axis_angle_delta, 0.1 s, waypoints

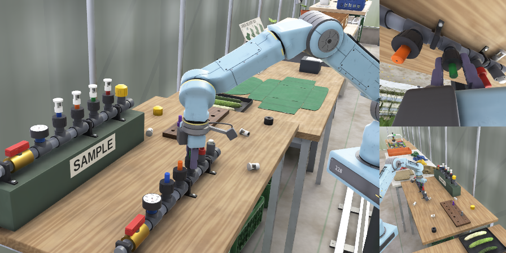R 700 -9 82, 1 0 -100, -12 -99 0, 31. Base. Camera 1078 882 571, -35 -86 -37, -93 36 5

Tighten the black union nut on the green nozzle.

position: 1.2 -0.8 -0.1; rotation: 0.01 0.00 -1.00 53.1; gripper: 2.4
base: 0.0 0.0 0.0
